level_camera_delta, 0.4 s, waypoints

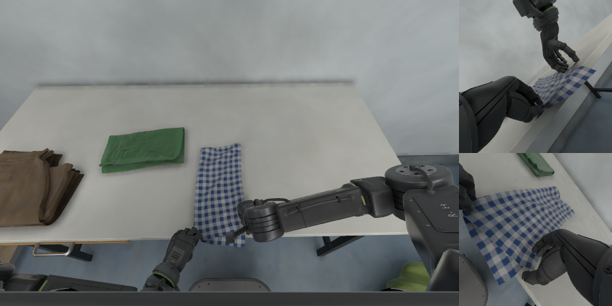R 48 634 192, 6 98 -20, -26 21 94, 39, tips 13 13 105, 18 65 105, 3 65 106, -10 65 102, -23 67 92. L -95 636 148, 22 83 52, -32 56 -77, 0, tips 13 -38 102, 19 -47 105, 3 -47 105, -11 -42 102, -24 -44 92. Base. Head 0 54. Camera 1454, 0 81 58, 100 0 0

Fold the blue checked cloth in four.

R498501495500501500501t500500500i500499500m500500500r500500500l499499500 L500500500t502487494i498510496m500504498r500499500l500500500 B500500500
